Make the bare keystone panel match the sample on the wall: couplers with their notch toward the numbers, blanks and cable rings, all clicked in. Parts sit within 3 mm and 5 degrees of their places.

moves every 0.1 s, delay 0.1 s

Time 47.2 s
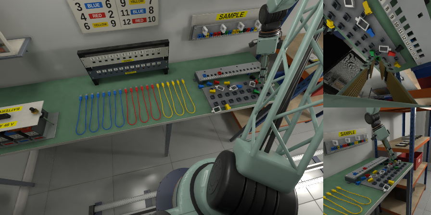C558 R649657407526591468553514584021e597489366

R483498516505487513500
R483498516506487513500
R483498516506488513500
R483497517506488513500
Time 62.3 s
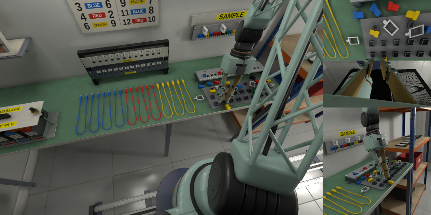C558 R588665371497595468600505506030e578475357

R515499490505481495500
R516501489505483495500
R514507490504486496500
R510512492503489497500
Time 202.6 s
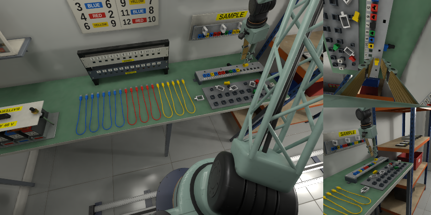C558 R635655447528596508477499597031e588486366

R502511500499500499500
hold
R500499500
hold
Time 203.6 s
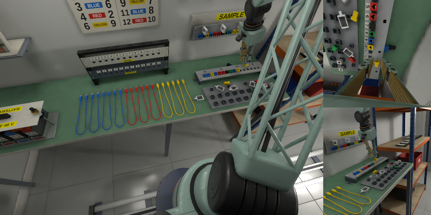C558 R635658447529595507478500597031e586488368

hold
R502505500500499500500
R503511501500498500500
R504515501
R504515501
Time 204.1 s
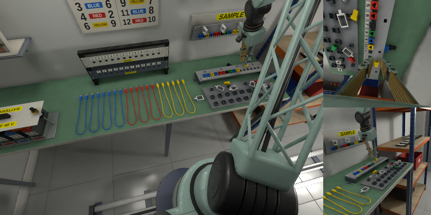C558 R636660447529595507476500597031e587489369

R504512500
R503509501
R502505500
R501504500
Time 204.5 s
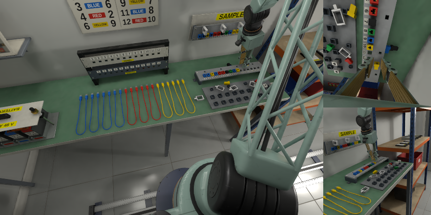C558 R637665447529595507476500597031e589493372

hold
hold
hold
R500500500500500500482
hold
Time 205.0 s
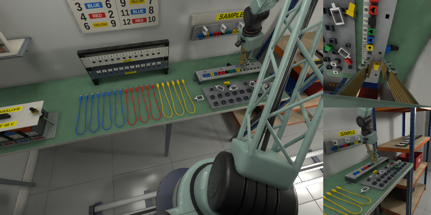C558 R638666447529595507476500597031e589493372

hold
hold
hold
hold
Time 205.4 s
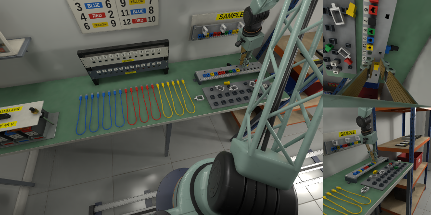C558 R638666447529595507476500597021e589493372

R500499500
R500493500499500503500
R500488499498500507500
R500488498497500512500
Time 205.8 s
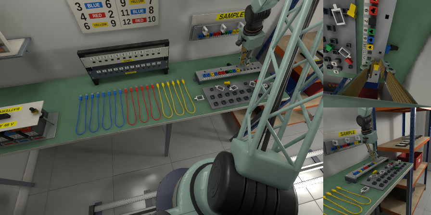C558 R638665447527596506476500597021e590493371

R500492499497500515500
R500495498497500518500
R500495498496500520500
R500495497496501521500
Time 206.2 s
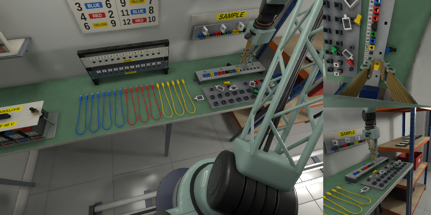C558 R638661446507600501476501597021e597493369

R500496497496501521500
R500497497497500521500
R500497497497500522500
R500497496496500522500
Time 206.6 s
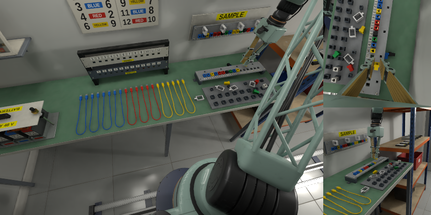C558 R638659445478597495476500597021e610501369

R500497496496500521500
R500498496496501521500
R500498495496501521500
R500498495496501521500
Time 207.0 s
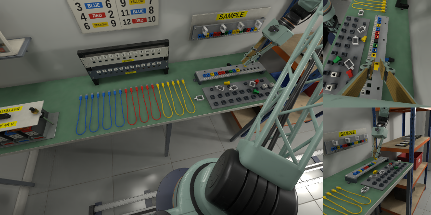C558 R638658443452587489477500597021e624514372

R500498495495500522500
R500498495495500522500
R501499495496500522500
R500500494496501522500
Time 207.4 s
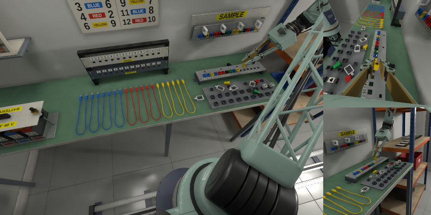C558 R638657441430569483477500597021e636532375

R501502494495501522500
R500505495495501521500
R500509496496500519500
R500508497497500513500
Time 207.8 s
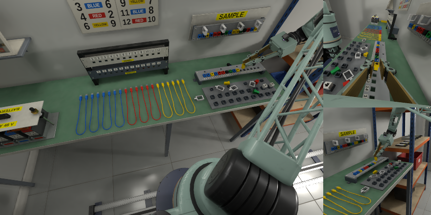C558 R638658439414546480477500597021e647554377

R500505499499501507500
hold
hold
hold
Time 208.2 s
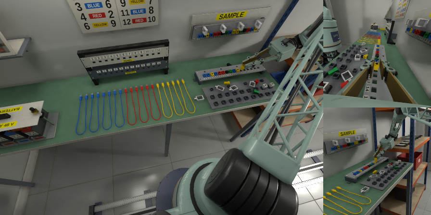C558 R638659438410538480478499598021e650566378

hold
hold
R499500501
hold
hold
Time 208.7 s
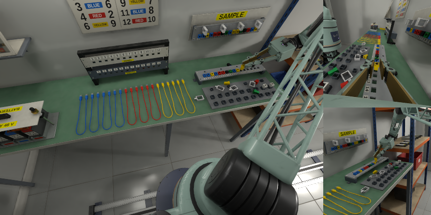C558 R638659439410538480478499598021e650566378

hold
R500503499499500500500
R501505499
R501506499
R500506500
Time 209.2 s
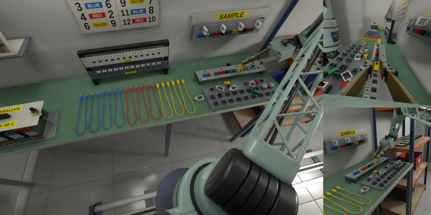C558 R638660438410538479478500597021e650567378

R500508500
R500510500
R500511500
R500510500
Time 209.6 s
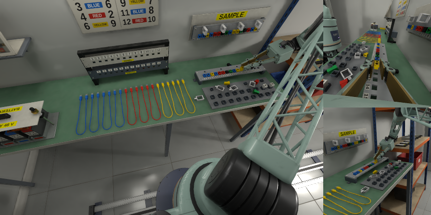C558 R638664438410538479478500598021e651570378

R500506500500499499500
hold
hold
hold
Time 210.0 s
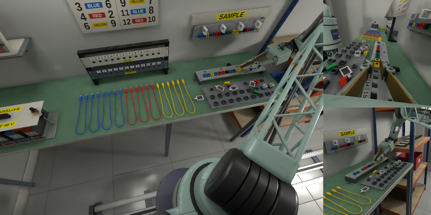C558 R638667438410538479477500597021e651572379

hold
hold
R501500499
hold
hold
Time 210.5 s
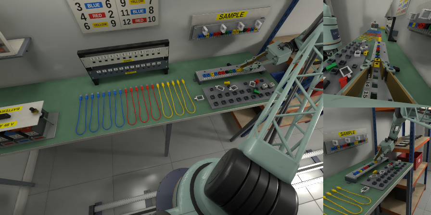C558 R638667438410538479477500597021e651571379

R500500499499500500510
hold
hold
hold
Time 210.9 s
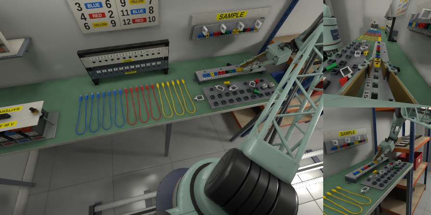C558 R638667438410538479478501597031e651571379

R500495499500500499500
R500487497501500497500
R501483492501501492500
R502486485501502487500
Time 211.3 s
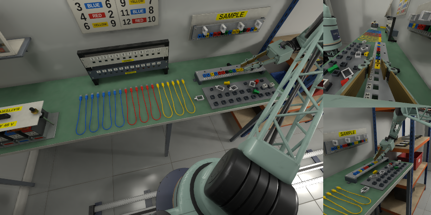C558 R638663437411541480478501598031e650567378

R502491481501502483500
R503495480501502481500
R503497481501502480500
R503497482501502480500
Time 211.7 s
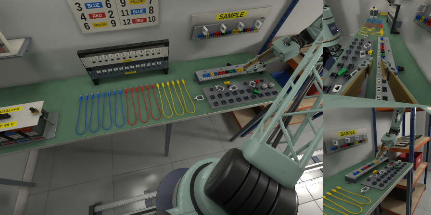C558 R639661429421560484483503598031e647541372

R502498483501502479500
R502498484501502479500
R502498485501502479500
R502498485501502480500
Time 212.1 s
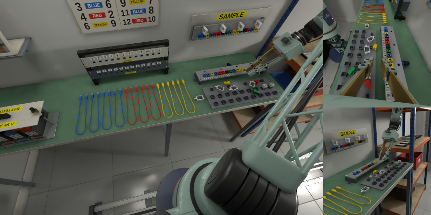C558 R640660422440579490489505599031e637516364

R502498485500502480500
R502498485500502480500
R501498485500502480500
R502498485500502480500
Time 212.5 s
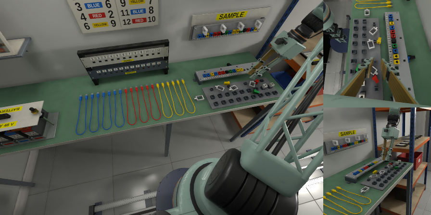C558 R641660415463593494495505600031e625497356

R502499485500502480500
R502499485500502480500
R502498483500503480500
R502499483500503481500
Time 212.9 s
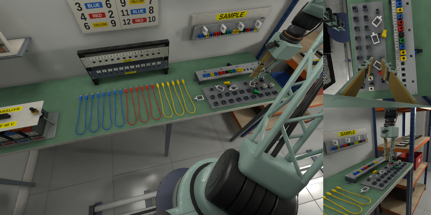C558 R642659408490599497500503600031e613483351

R502500483500502482500
R502500485500502484500
R501500486500502486500
R502502487499502487500
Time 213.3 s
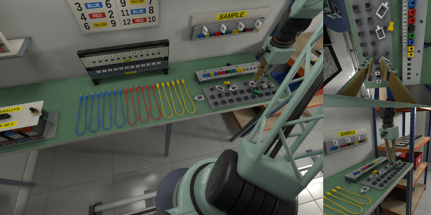C558 R643659401514599499505500600031e602476348

R503504487499502488500
R504507489499502490500
R505511492499501493500
R504511497500501496500
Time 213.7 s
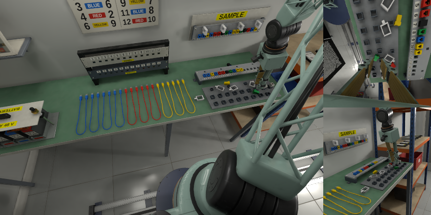C558 R644661396528596499507499600031e597474349

R502506499
R501501499499500499500
hold
hold
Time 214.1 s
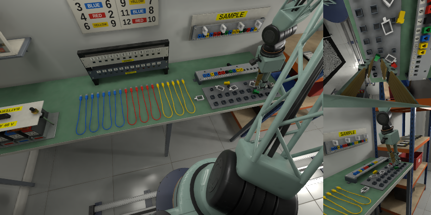C558 R645663395531595499507499600031e597476351

R500503499
R501508500500500499500
R503513500
R504515500
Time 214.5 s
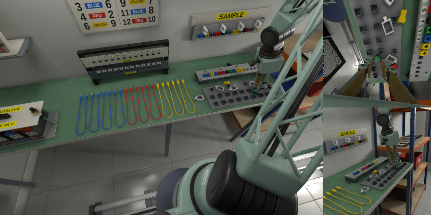C558 R645666395531595499507499600031e597477352

R505513500
R504511500
R502507500
R501504500
